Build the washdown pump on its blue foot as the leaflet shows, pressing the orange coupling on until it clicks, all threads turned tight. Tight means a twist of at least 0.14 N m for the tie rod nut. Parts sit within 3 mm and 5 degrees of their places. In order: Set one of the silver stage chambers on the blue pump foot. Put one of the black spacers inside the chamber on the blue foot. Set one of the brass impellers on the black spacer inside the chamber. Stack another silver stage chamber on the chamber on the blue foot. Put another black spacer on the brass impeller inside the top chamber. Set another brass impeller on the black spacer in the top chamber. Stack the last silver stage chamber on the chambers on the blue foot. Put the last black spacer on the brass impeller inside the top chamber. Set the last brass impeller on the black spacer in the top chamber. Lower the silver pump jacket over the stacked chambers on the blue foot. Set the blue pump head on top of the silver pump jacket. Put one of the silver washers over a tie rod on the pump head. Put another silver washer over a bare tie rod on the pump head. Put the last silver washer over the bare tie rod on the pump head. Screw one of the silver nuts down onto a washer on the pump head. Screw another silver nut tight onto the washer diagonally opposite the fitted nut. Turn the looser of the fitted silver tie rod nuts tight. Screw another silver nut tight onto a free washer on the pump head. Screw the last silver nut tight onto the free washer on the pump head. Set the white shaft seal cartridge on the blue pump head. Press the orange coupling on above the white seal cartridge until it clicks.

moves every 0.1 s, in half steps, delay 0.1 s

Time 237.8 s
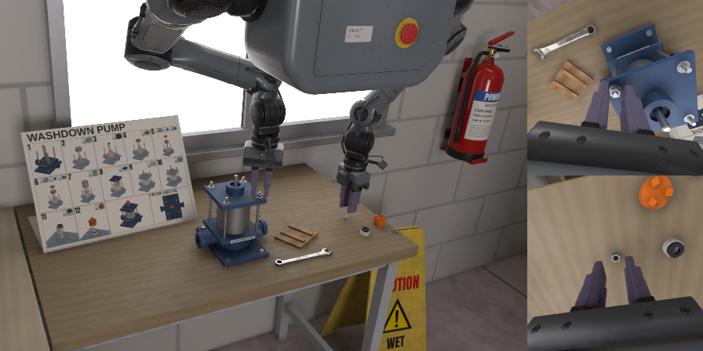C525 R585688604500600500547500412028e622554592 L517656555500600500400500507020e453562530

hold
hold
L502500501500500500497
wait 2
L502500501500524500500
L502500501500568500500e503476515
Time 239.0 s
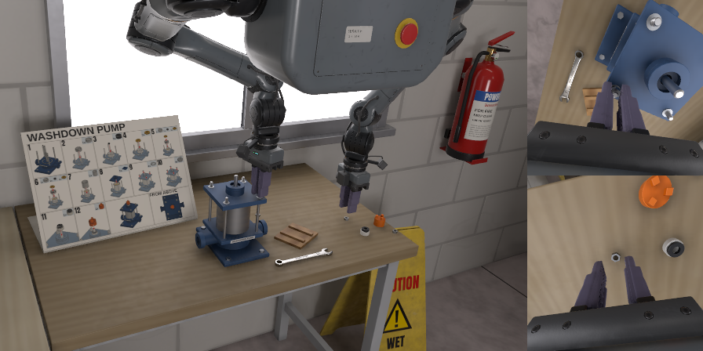C525 R585689604500600500547500412028e622554592 L517656555500600500447500585012e456552536

L503500499500606500500e516462520
L503500499500606500500
L503500499500606500500
L503500499500606500500e512474511
L503500499498606499500e503488504
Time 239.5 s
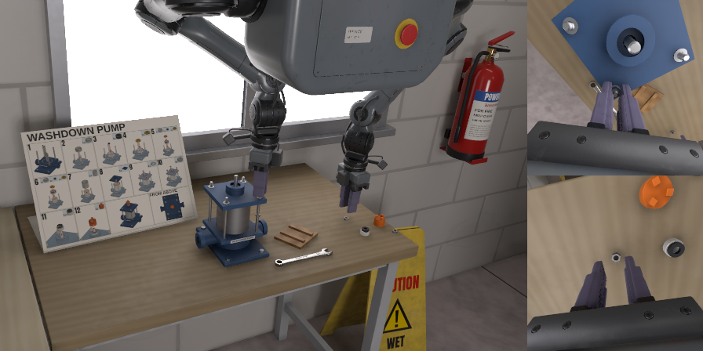C525 R585688604500600500547500412028e622554592 L517656555500600500543500590012e460543540

L503500499500606500500e502498501
L503500499500606500500e498502499
L501500498500606500500e500500500
L501500498498604499500e502496501
L501500498498604499500e500500500
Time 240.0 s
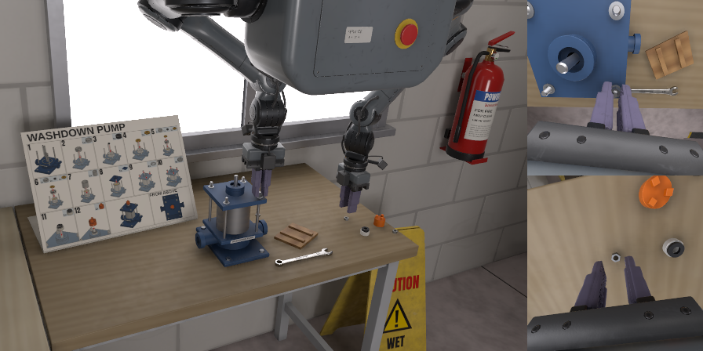C525 R585688604500600500547500412028e622554592 L517656555500600500599500512012e460542541

L501500498500606500500e495504497
L501500498500606500500e500498500
L501500498500606500500e502496501
L501500498500606500500e498502499
L501500498498606499500e498504499
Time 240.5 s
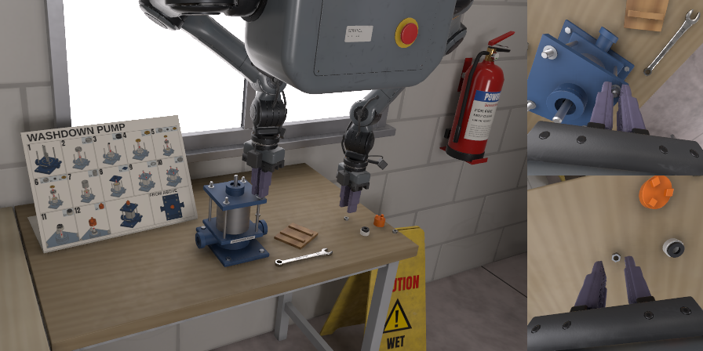C525 R585688604500600500547500412028e622554592 L517657555500600500563501423012e460542540

L501500498498606499500e498502499
L501500498500606500500e498500499
L500500500500606500500e502498501
L500500500500606500500e503490504
L500500500500582500500
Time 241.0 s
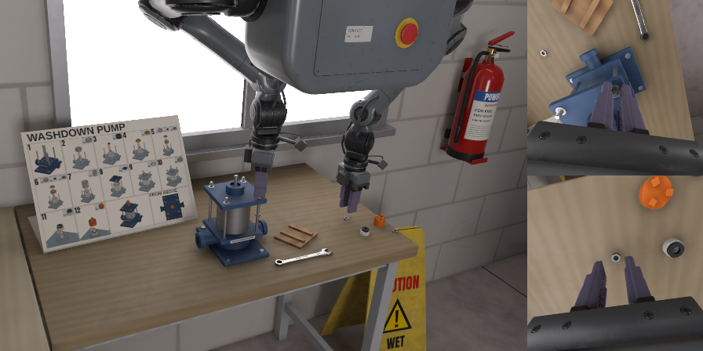C525 R585688604500600500547500412028e622554592 L517657555500600500468500405012e461541541

L500500500500540500500
hold
hold
hold
hold
hold
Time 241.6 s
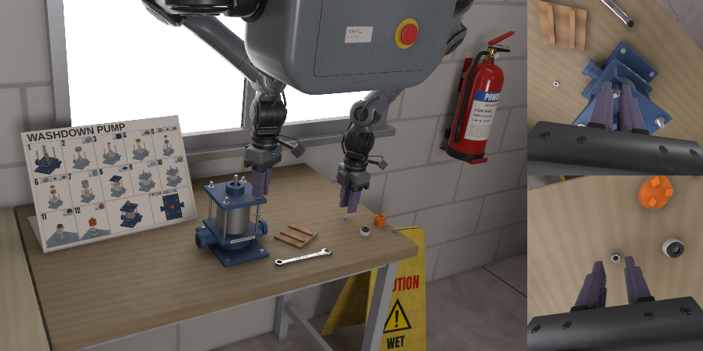C525 R585688604500600500547500412028e622554592 L517657555500600500444500417012e461540541

L500502500
hold
hold
L500502500500500500508
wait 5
L500500500500476500500
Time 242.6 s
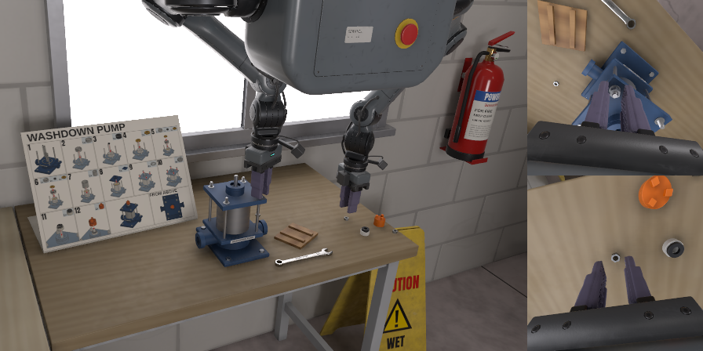C525 R585688604500600500547500412028e622554592 L517657555500600500444500417020e461540541

L500500500500432500500
L500500500500404500500
L500500500500396500500
L500500500500394500500
L500500500500394500500
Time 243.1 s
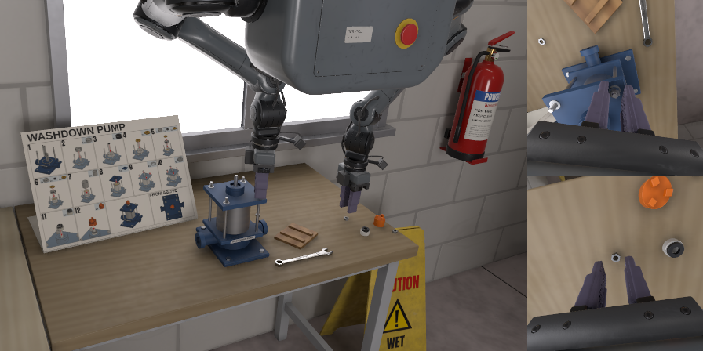C525 R585688604500600500547500412028e622554592 L517657555500600500524500403020e457549537

L500500500500394500500
L500500500500394500500
L500500500500394500500
L500500500500394500500
L500502500500394500500
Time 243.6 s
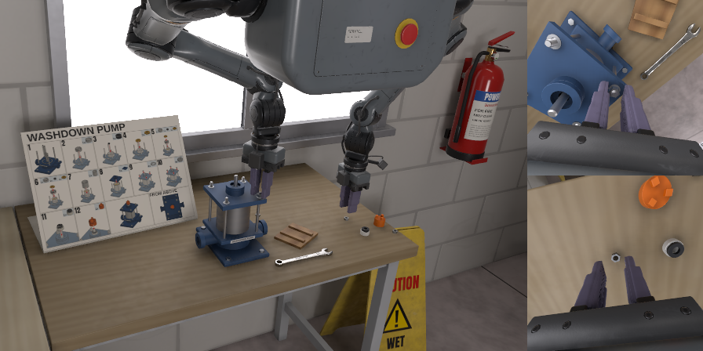C525 R585688604500600500547500412028e622554592 L517657555500600500595500468020e454559531

L500502500500394500500e499518488
L500500500500396500500e500506496
L499500502500396500500e502500501
L500500500499394502500e501498503
L500500500499394502500e502500501
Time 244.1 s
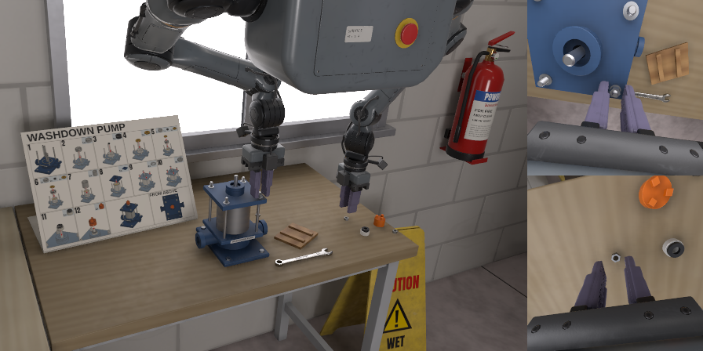C525 R585689604500600500547500412028e622554592 L517657555500600500584500555020e453562530

L500500500500394500500e499498502
L498500499500394500500e498500499
L500500500500394500500e500498500
L502500501500394500500e502498501
L500500500500394500500e500502500
